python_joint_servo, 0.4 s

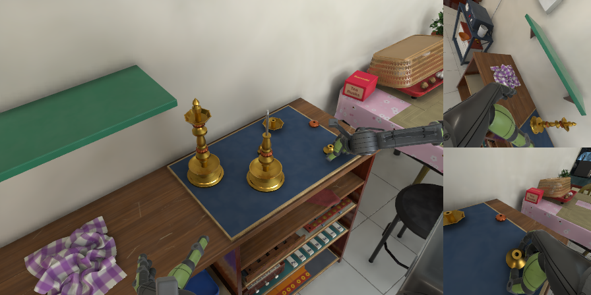R joints 27 70 -48 115 19 -79 136, 467 -420 12, 47 11 -87, 22 -98 -1, 24, tips 15 20 107, 18 74 108, 7 44 64, -10 41 57, -21 40 52. L joints -11 67 46 140 -106 70 -55, 407 301 332, 61 -76 -24, -64 -65 41, 96, tips 15 12 123, 21 -106 124, 4 -106 125, -13 -107 122, -28 -104 102. Torso joints 376. Base. Camera 110 454 841, 54 -52 -66, -74 -68 -6
right.servo_j([0.473, 1.225, -0.843, 2.012, 0.338, -1.386, 2.368])
right.gripper.move(0.024)
right.move_thumb(0.015, 0.020, 0.107)
right.move_index(0.018, 0.074, 0.108)
right.move_middle(0.007, 0.044, 0.064)
right.move_ring(-0.010, 0.041, 0.057)
right.move_little(-0.021, 0.040, 0.052)
left.servo_j([-0.190, 1.168, 0.797, 2.442, -1.854, 1.218, -0.961])
left.gripper.move(0.096)
left.move_thumb(0.015, 0.012, 0.123)
left.move_index(0.021, -0.106, 0.124)
left.move_middle(0.004, -0.106, 0.125)
left.move_ring(-0.013, -0.107, 0.122)
left.move_little(-0.028, -0.104, 0.102)
torso.move(0.376)
base.move(0.000, 0.000, 0.000)

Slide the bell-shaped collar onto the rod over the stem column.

right.servo_j([0.611, 1.251, -0.761, 2.135, 0.507, -1.451, 2.159])
right.gripper.move(0.009)
right.move_thumb(0.018, 0.037, 0.102)
right.move_index(0.020, 0.057, 0.101)
right.move_middle(0.007, 0.045, 0.063)
right.move_ring(-0.011, 0.042, 0.056)
right.move_little(-0.021, 0.042, 0.051)
